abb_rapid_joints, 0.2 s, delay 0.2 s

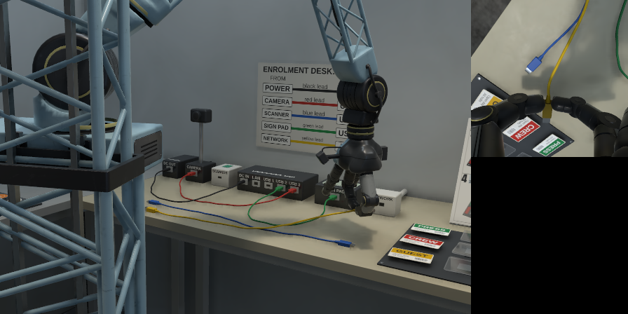R joints 71 41 14 114 -17 23 -68, 374 -520 71, 7 -3 -100, 92 38 5, 8, tips 0 -19 157, 30 126 156, 0 12 159, -30 126 155. Torso joints 548. Camera -802 -481 419, 96 21 -19, 21 -98 2
MoveAbsJ [71.5,40.7,14.2,114.5,-17.1,23.4,-67.8], vmax, fine, tool0;
g_MoveTo 7.7;
Set_thumb [0.0,-18.6,156.5];
Set_index [30.3,125.6,156.2];
Set_middle [0.0,12.4,159.2];
Set_ring [-30.3,126.2,155.2];
Set_torso [547.6];

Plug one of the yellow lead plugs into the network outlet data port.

MoveAbsJ [73.5,46.4,22.6,104.9,-23.8,31.2,-85.6], vmax, fine, tool0;
g_MoveTo 0.0;
Set_thumb [0.0,-2.2,147.1];
Set_index [30.3,127.0,155.5];
Set_middle [0.0,-14.2,140.1];
Set_ring [-30.3,126.3,155.1];
